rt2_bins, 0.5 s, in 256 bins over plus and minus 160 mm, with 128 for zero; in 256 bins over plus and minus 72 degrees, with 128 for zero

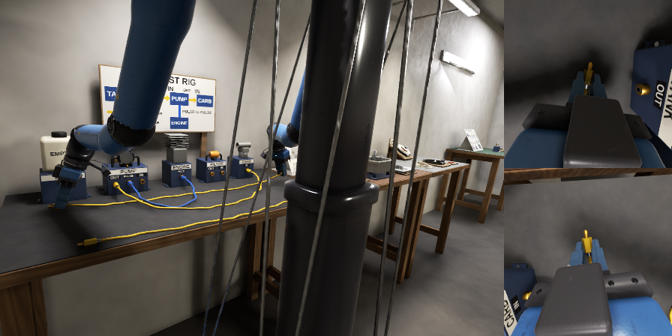R 531 -506 914, 5 -35 -94, -99 -15 0, 17. L 585 389 888, 8 34 -94, 97 -25 -1, 17. Base. Camera -407 412 1206, 77 -60 -21, -60 -80 6

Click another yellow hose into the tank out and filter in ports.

0 143 206 146 128 129 189 255 129 125 159 128 128 70 255 128 128 128
